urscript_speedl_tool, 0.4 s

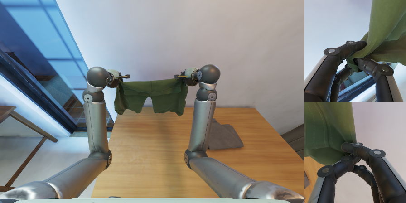R 194 336 534, -8 57 82, -7 -82 57, 0, tips 0 -1 142, 23 -13 140, 0 12 150, -23 -8 141. L -206 337 520, -4 57 82, 4 82 -57, 0, tips 0 3 144, 23 10 141, 0 -14 149, -23 9 142. Base. Head 0 45. Camera 817, 0 71 70, 100 0 0

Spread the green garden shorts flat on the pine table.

speedl(in_tool([-0.013, 0.027, 0.163, -0.09, 0.06, -0.03]), a=5) # right
rq_move(255) # right
set_thumb([0.000, 0.000, 0.000]) # right
set_index([0.000, 0.000, 0.000]) # right
set_middle([0.000, 0.000, 0.000]) # right
set_ring([0.000, 0.000, 0.000]) # right
speedl(in_tool([0.002, -0.029, 0.163, 0.08, 0.22, 0.14]), a=5) # left
rq_move(255) # left
set_thumb([0.000, 0.000, 0.000]) # left
set_index([0.000, 0.000, 0.000]) # left
set_middle([0.000, 0.000, 0.000]) # left
set_ring([0.000, 0.000, 0.000]) # left
set_base([0.000, 0.000, 0.000])
set_head([0.00, 0.00])
